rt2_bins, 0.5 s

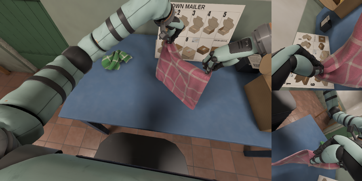R 383 -183 280, 14 0 -99, -1 100 0, 0, tips 11 35 106, 17 43 106, 2 42 107. L 542 -68 256, 17 3 -99, -53 85 -7, 0, tips 11 -34 105, 17 -39 104, 4 -41 106. Base. Head 9 54. Camera 122 9 563, 48 9 -87, 15 -99 -2

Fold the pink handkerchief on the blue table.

0 109 154 129 128 128 128 255 128 128 128 128 128 128 128 128 128 130 114 131 136 127 78 255 128 128 128 128 128 128 128 128 128 128 128 128 128 128
